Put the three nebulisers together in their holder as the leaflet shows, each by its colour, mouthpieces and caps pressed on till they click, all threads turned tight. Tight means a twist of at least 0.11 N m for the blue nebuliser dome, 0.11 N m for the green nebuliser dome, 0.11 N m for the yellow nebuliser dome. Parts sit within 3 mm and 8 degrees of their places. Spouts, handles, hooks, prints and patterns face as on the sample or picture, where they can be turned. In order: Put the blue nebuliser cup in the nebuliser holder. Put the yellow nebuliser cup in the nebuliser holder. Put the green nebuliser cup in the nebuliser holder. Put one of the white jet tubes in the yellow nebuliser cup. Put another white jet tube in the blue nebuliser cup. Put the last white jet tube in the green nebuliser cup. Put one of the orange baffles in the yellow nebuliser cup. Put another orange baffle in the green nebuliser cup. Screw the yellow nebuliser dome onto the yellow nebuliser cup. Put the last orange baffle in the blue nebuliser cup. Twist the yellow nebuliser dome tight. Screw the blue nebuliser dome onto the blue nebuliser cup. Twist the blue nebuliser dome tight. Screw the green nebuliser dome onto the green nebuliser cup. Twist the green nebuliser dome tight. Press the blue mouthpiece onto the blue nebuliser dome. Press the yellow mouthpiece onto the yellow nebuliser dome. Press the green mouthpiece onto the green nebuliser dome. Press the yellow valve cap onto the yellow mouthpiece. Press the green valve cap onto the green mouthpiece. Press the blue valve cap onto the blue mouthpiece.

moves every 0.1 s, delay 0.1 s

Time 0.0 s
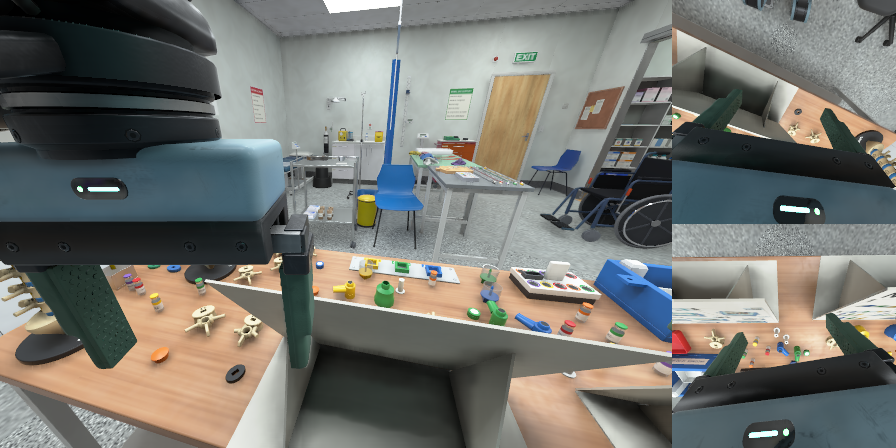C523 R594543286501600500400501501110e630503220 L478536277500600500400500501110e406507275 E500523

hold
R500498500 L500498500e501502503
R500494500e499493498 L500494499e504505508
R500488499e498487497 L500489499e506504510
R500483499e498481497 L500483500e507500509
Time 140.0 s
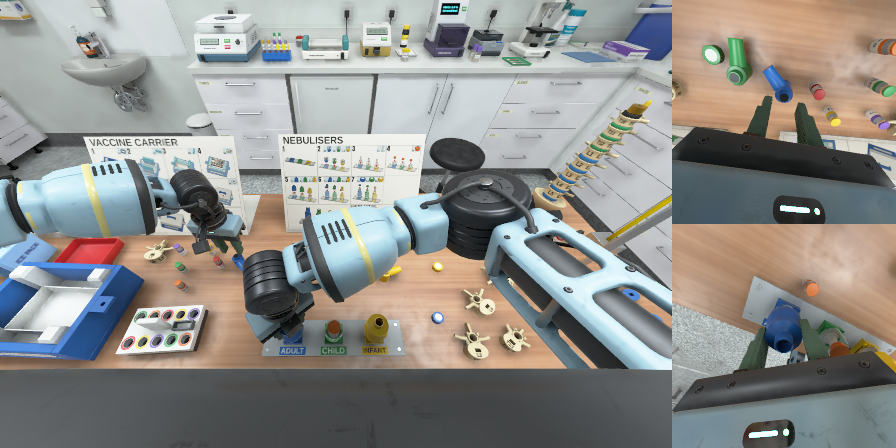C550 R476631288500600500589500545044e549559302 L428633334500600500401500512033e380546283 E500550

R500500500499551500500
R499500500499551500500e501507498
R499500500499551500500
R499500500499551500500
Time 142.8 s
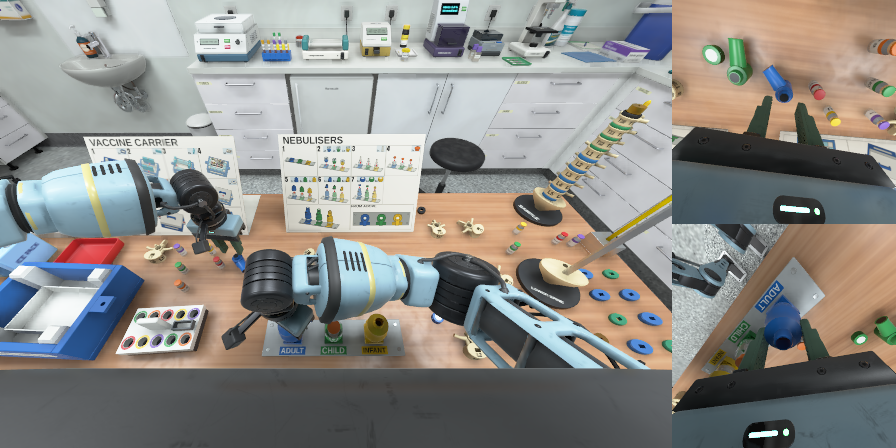C550 R477632288502600500417502555044e551590290 L428633334500600500401500512033e380546284 E500550

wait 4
R500500500500500500500
hold
hold
hold
R499500500500500500512
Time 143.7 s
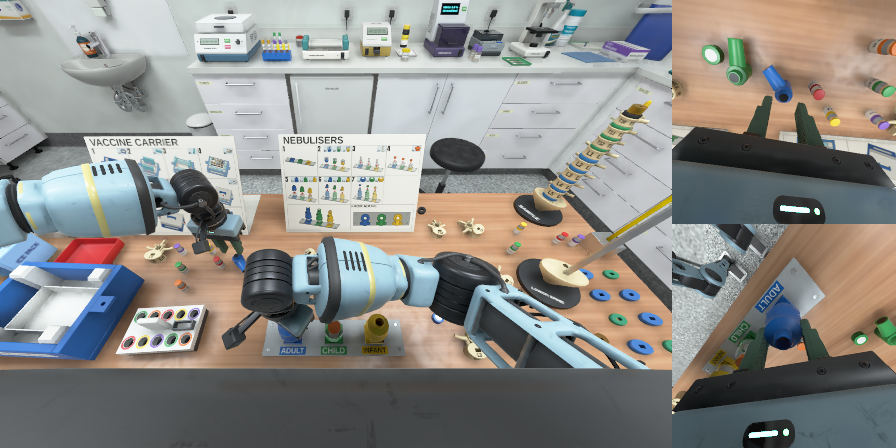C550 R477632288502600500417502555044e551590290 L428633334500600500401500512033e380546284 E500550

hold
R500500500
hold
R500497500500501501500
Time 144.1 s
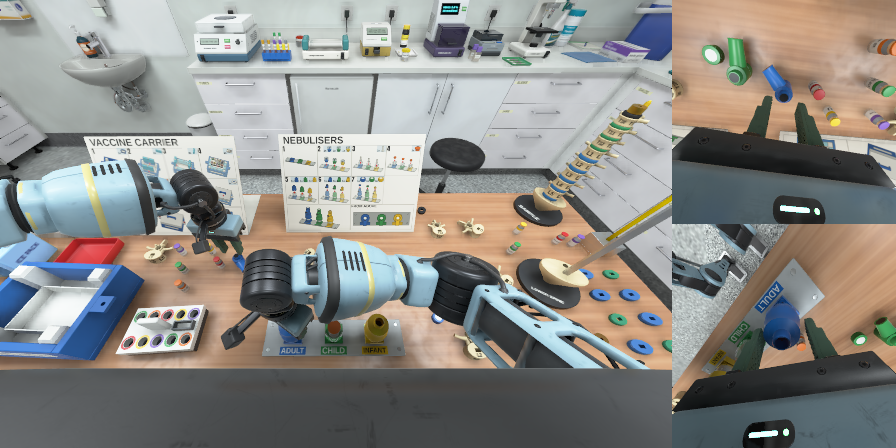C550 R477632288502600500417502555056e551589290 L428633334500600500401500512033e380546284 E500550

R499490500500501502500e502489507
R500481501e502477514
R502471503500499500500e502468518
R507469507500496500503e506471516
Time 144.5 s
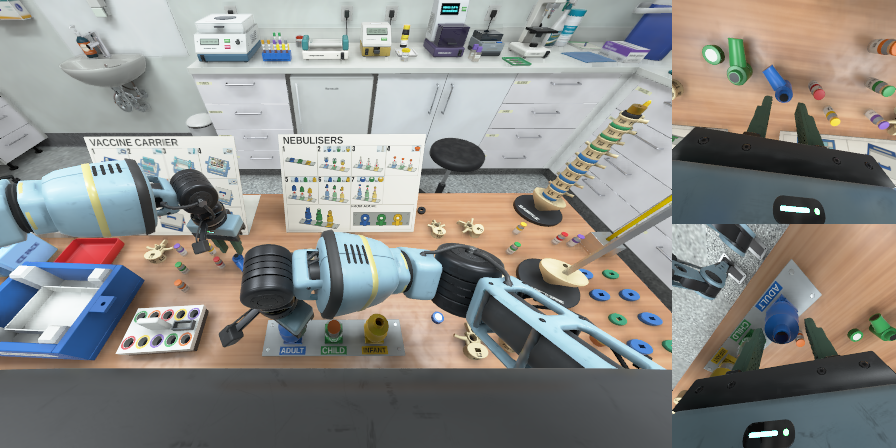C550 R477626288500600500417500556056e552581295 L428633334500600500401500512033e380547284 E500550

R514477515500489500500
R520487521500481500500
R523495524501472500500
R523501525501465500500
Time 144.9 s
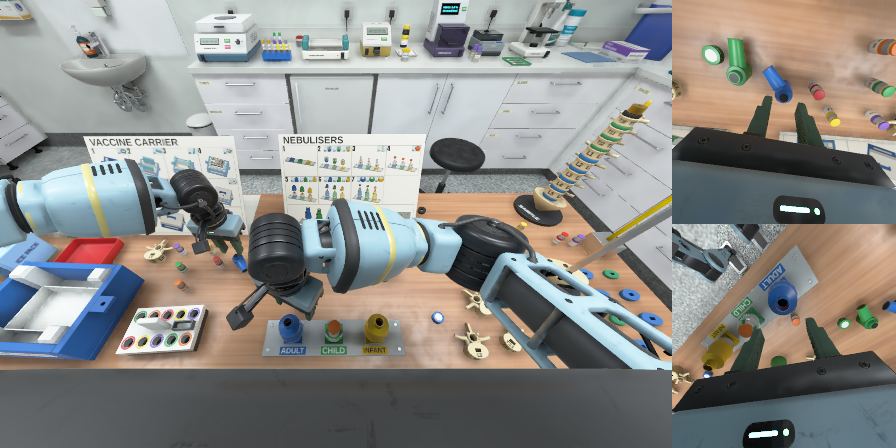C550 R483617295500600500407500537059e560574299 L428633334500600500401500512033e380546283 E500550

R523505526501462500500
R522506526501461500500
R522507525501460500500
R523507525501460500500e521488501
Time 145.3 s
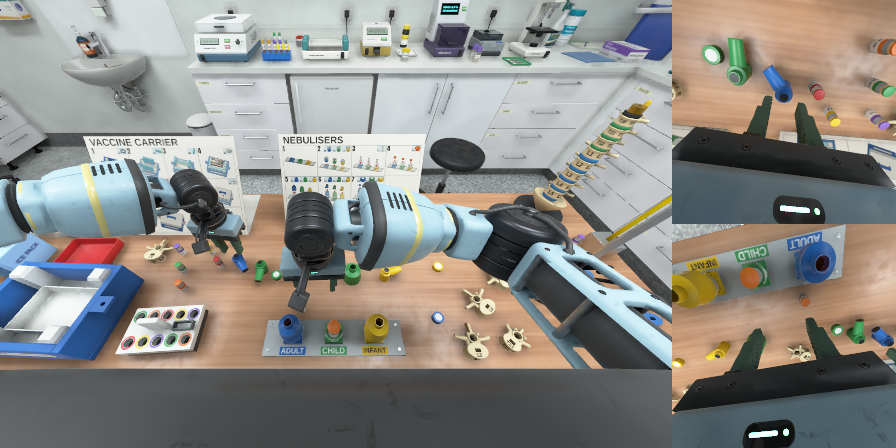C550 R493619306500600500402500481059e570570299 L428633334500600500401500512033e380546283 E500550

R523507525501460500500
R523507525501460500500
R523508525501461499500
R521509523501464499500
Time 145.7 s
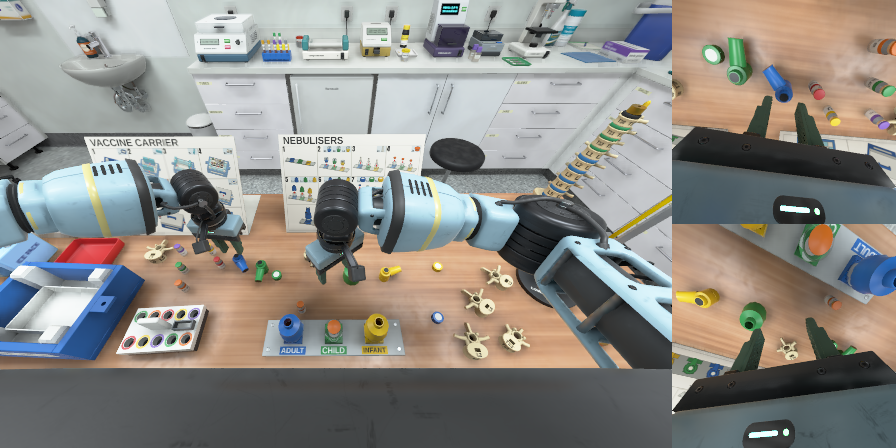C550 R504622317500600500429500429059e579566299 L428633334500600500401500512033e380547284 E500550

R519512522501471500500
R516512518501480500500
R511510511501489500500
R505508506500496500500
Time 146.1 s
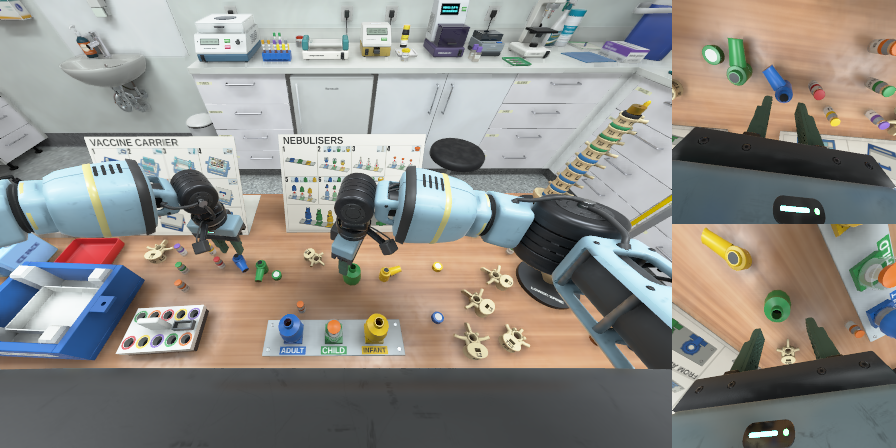C550 R512627325500600500461500408059e583566298 L428633334500600500401500512033e380547284 E500550

R502505502
R500503500500500500500
hold
hold
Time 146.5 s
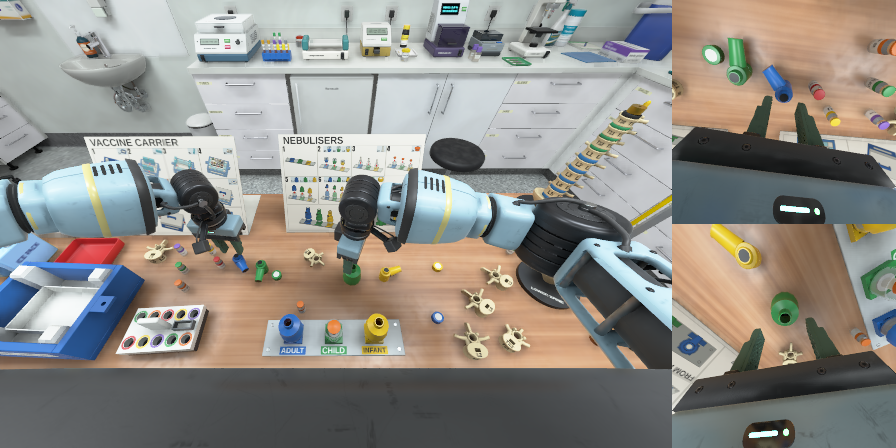C550 R512629326500600500463500407059e583567298 L428633334500600500401500512033e380547284 E500550

hold
R502508498
R504516495
R503523496e502508497
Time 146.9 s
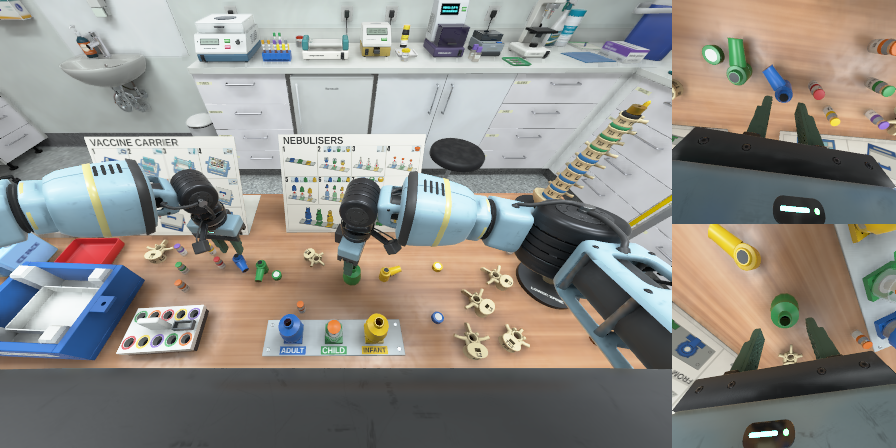C550 R513632325500600500463500407059e584569297 L428633334500600500401500512033e380547284 E500550

R501524499
R500521499
R499515499
R500510500
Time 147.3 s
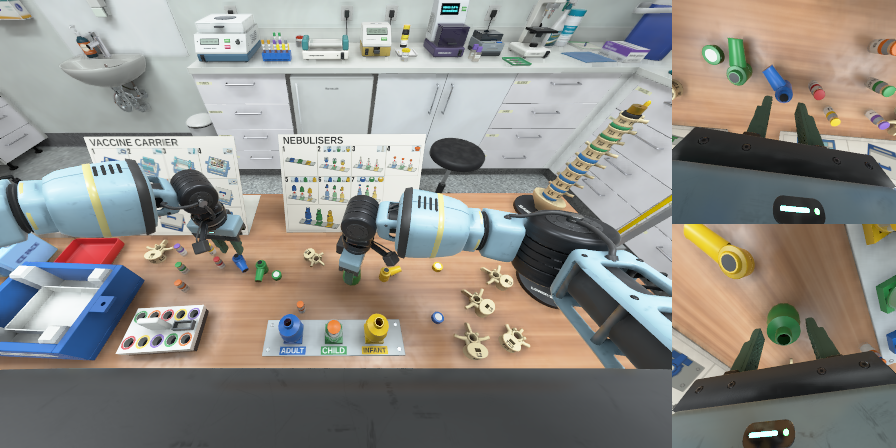C550 R514641325500600500463500407059e583572296 L428633334500600500401500512033e380546284 E500550

R500508500
hold
hold
R500500501500500500475
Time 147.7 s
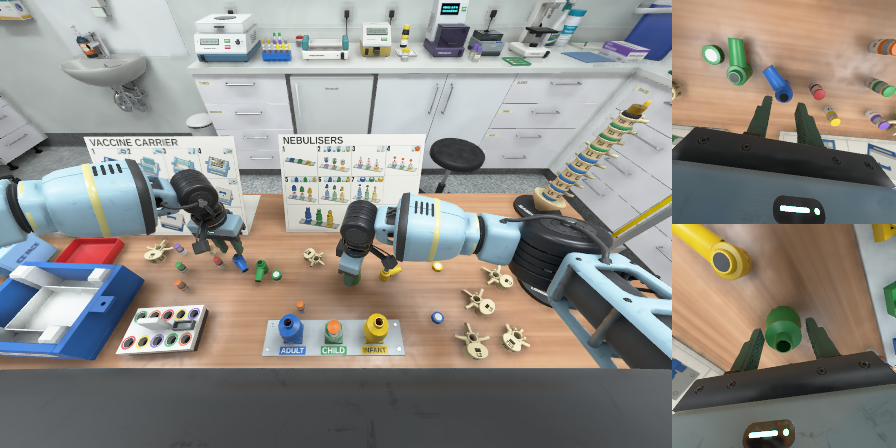C550 R514643325500600500463500407059e583573296 L428633334500600500401500512033e380546284 E500550

hold
R500500500
hold
hold
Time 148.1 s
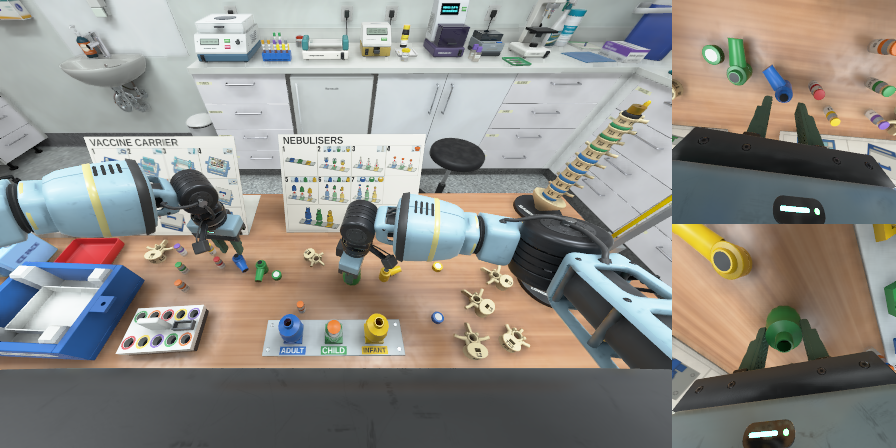C550 R514643325500600500463500407043e583574296 L428633334500600500401500512033e380546284 E500550

hold
R500491500
R500482500
R500476499
R500475496500498500500
R499476493500492500500
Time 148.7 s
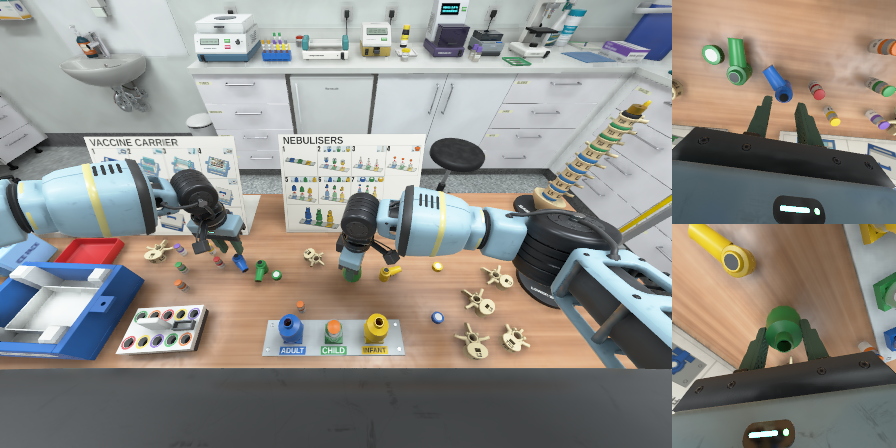C550 R514634324500600500464500407043e584570297 L428633334500600500401500512033e380546284 E500550

R497480490500484500500
R496485487500474500500e501487504
R496487484501466500500
R496489482501462500500
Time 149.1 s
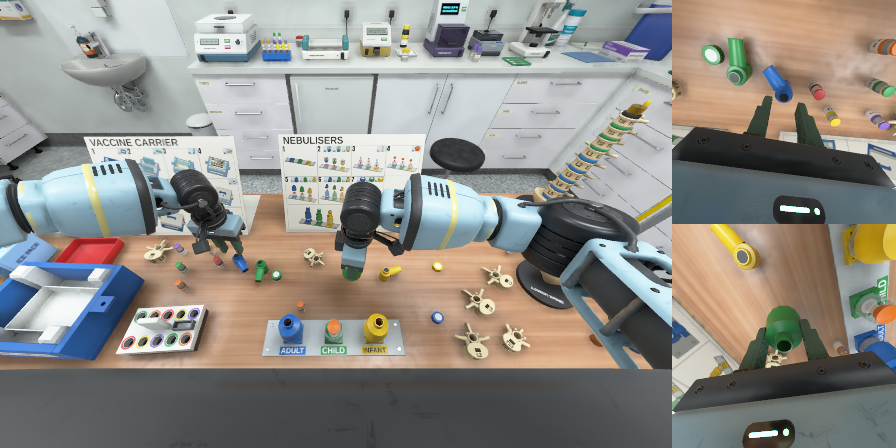C550 R512626318500600500500500400043e585564298 L428633334500600500401500512033e380546283 E500550

R495490482500460500500
R494492481500459500500
R494494481501460500500
R495494480501460500500e497491503
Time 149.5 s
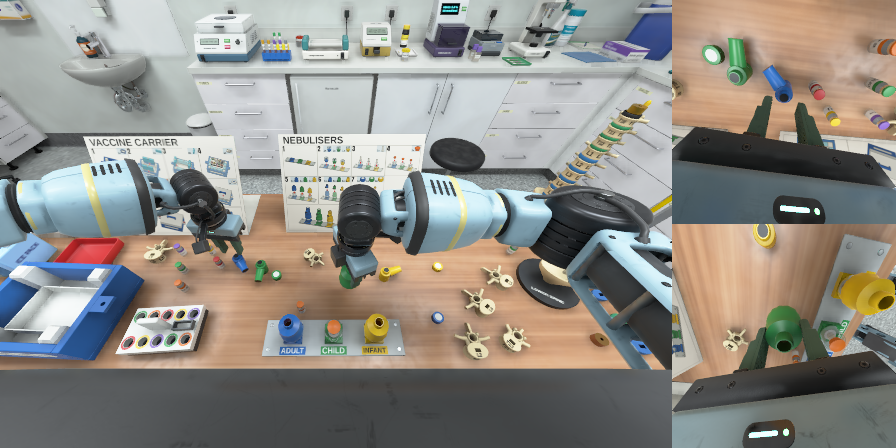C550 R509623310500600500557500418043e585561299 L428633334500600500401500512033e380546283 E500550

R495494480500459500500e496490503
R494495480500459500500
R494495480501459500500
R495495480501459500500
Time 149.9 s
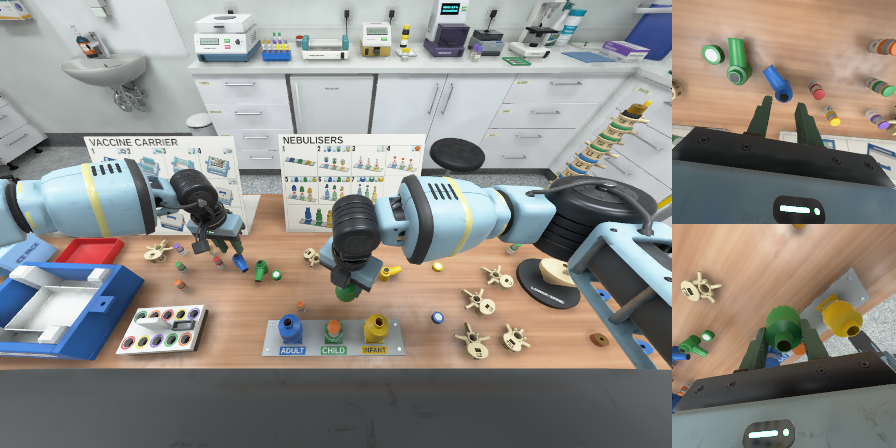C550 R507620302500600500594500466043e583558300 L428633334500600500401500512033e380546283 E500550

R495496480500459500500
R494497480500460500500
R494497479500461501500
R494497479500467501500e491493503
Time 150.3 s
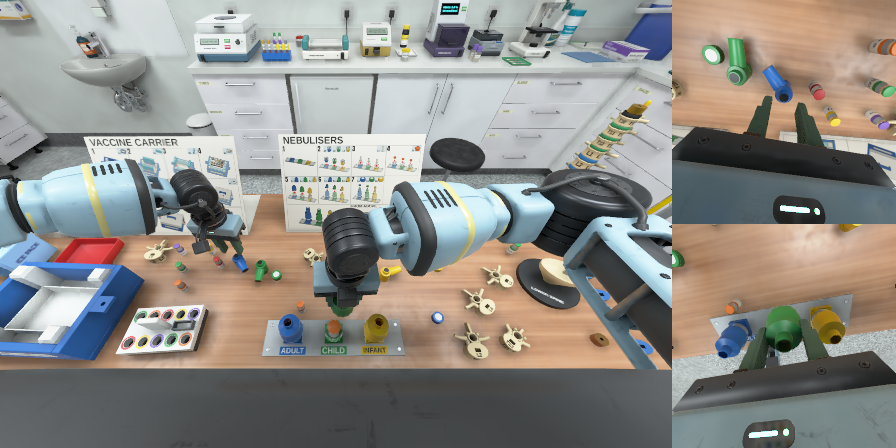C550 R504619293500600500597500525043e580556301 L428633334500600500401500512033e380546283 E500550

R495499480501474500500
R496501484500484500500
R497502488500493500500
R498504493500498500500
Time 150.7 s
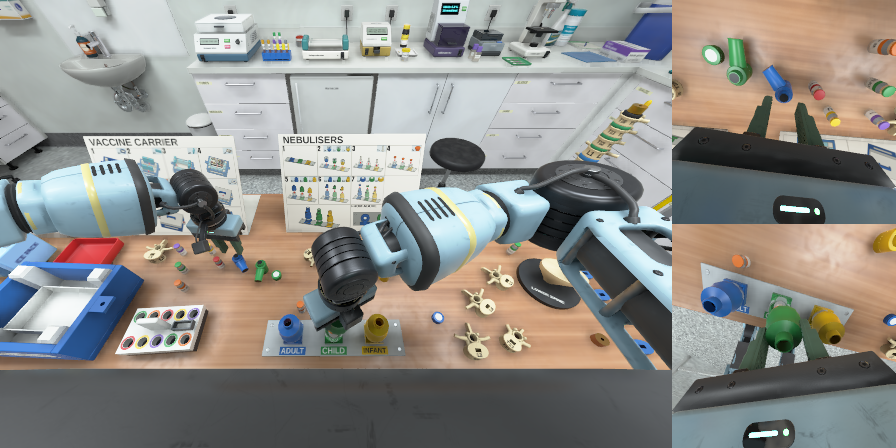C550 R502619286500600500586500550043e576555302 L428632334500600500401500512033e380546283 E500550

R499503497500499500500
R500502500
R500501500
hold
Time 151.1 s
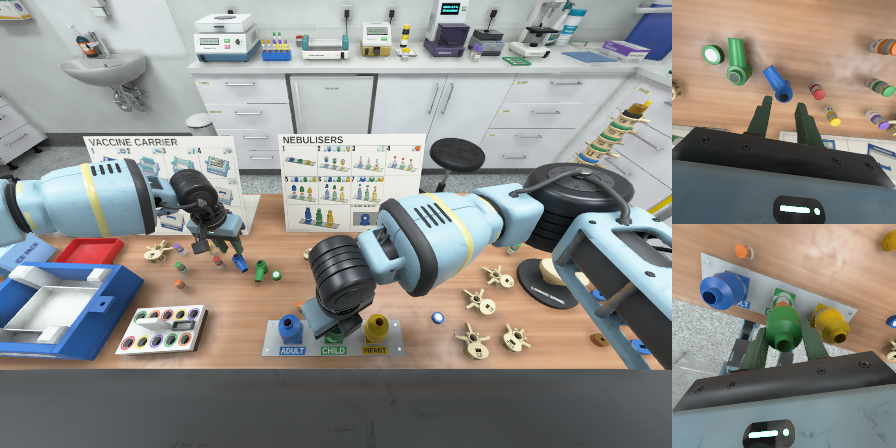C550 R502620285500600500586500551043e576556302 L428632334500600500401500512033e380546283 E500550

hold
R497506503
R495511506
R496514506
R498514504
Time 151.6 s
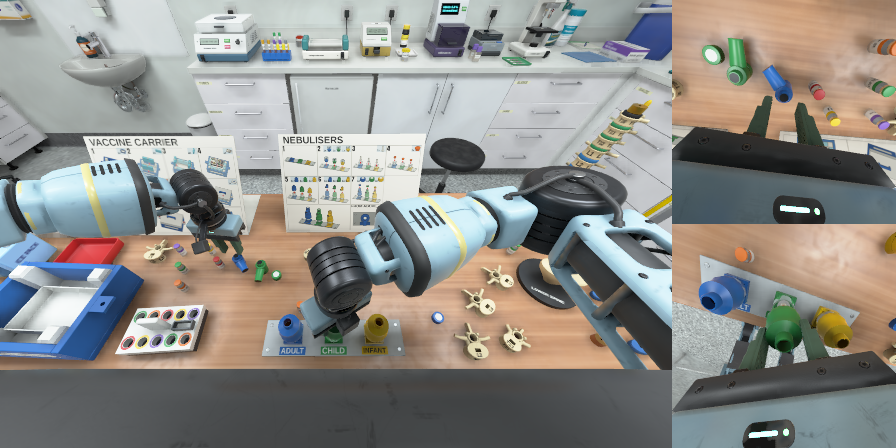C550 R500624287500600500586500551043e574558302 L428632334500600500401500512033e380546283 E500550

R499512501
R499510499
R499508500
R500506501
